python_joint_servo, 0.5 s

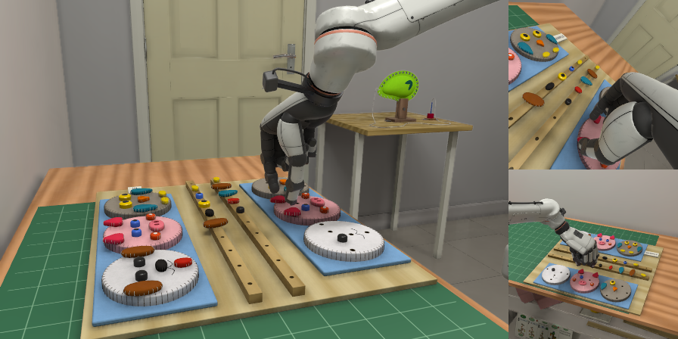R joints 8 17 97 -62 74 72, 625 -207 79, 0 0 -100, 12 -99 0, 23, tips 21 35 177, 22 98 178, 9 62 105, -14 57 94, -30 56 85. Torso joints 270. Base. Camera 909 497 321, -30 -92 -26, -95 31 1
arm.servo_j([0.144, 0.294, 1.684, -1.075, 1.284, 1.265])
arm.gripper.move(0.023)
arm.move_thumb(0.021, 0.035, 0.177)
arm.move_index(0.022, 0.098, 0.178)
arm.move_middle(0.009, 0.062, 0.105)
arm.move_ring(-0.014, 0.057, 0.094)
arm.move_little(-0.030, 0.056, 0.085)
torso.move(0.270)
base.move(0.000, 0.000, 0.000)

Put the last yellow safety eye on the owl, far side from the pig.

arm.servo_j([0.234, 0.305, 1.675, -0.958, 0.956, 1.013])
arm.move_thumb(0.022, 0.036, 0.177)
arm.move_index(0.021, 0.098, 0.178)
arm.move_ring(-0.014, 0.057, 0.093)
arm.move_little(-0.030, 0.056, 0.084)
